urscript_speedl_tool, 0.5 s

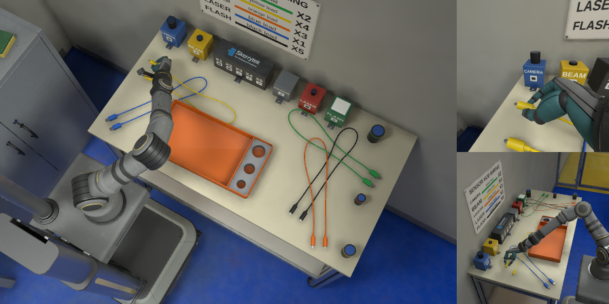R -322 1563 912, -58 69 43, 61 0 80, 3, tips 13 28 104, 13 51 105, 6 38 53. Base. Camera 1619, -3 94 34, 100 3 0

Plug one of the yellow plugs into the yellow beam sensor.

speedl(in_tool([-0.013, 0.035, -0.045, -0.49, 0.01, 0.47]), a=5)
rq_move(255)
set_thumb([0.003, 0.004, -0.002])
set_index([0.001, -0.005, -0.003])
set_middle([0.000, 0.000, 0.000])
set_base([0.000, 0.000, 0.000])
